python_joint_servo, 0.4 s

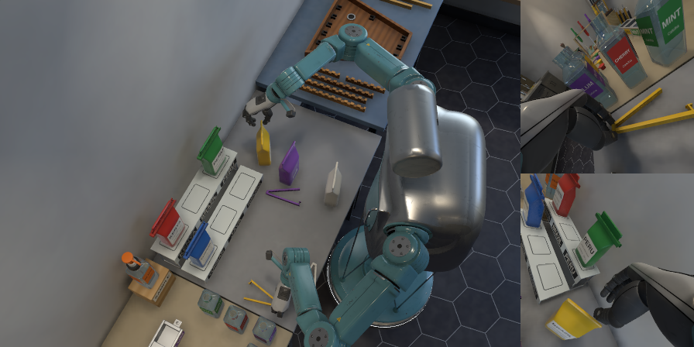R joints 87 49 -73 110 59 -76 49, 542 -193 240, 0 0 -100, 98 20 0, 22, tips 15 28 124, 21 65 125, 4 65 125. L joints 69 58 -96 121 42 -104 153, 377 348 33, 4 -1 -100, -12 -99 0, 4, tips 13 -36 124, 21 -60 126, 4 -50 123. Torso joints 315. Base. Camera 272 676 1641, 14 -43 -89, -98 -20 -6
right.servo_j([1.519, 0.855, -1.281, 1.920, 1.033, -1.324, 0.853])
right.gripper.move(0.022)
right.move_thumb(0.015, 0.028, 0.124)
right.move_index(0.021, 0.065, 0.125)
right.move_middle(0.004, 0.065, 0.125)
left.servo_j([1.196, 1.015, -1.683, 2.111, 0.726, -1.823, 2.663])
left.gripper.move(0.004)
left.move_thumb(0.013, -0.036, 0.124)
left.move_index(0.021, -0.060, 0.126)
left.move_middle(0.004, -0.050, 0.123)
torso.move(0.315)
base.move(0.000, 0.000, 0.000)

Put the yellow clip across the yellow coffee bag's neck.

right.servo_j([1.549, 0.860, -1.316, 1.923, 1.044, -1.309, 0.865])
right.move_thumb(0.015, 0.029, 0.124)
right.move_index(0.021, 0.066, 0.125)
left.servo_j([1.299, 1.049, -1.659, 2.224, 0.831, -1.920, 2.670])
left.gripper.move(0.000)
left.move_thumb(0.017, -0.049, 0.119)
left.move_index(0.020, -0.046, 0.121)
left.move_middle(0.004, -0.051, 0.123)
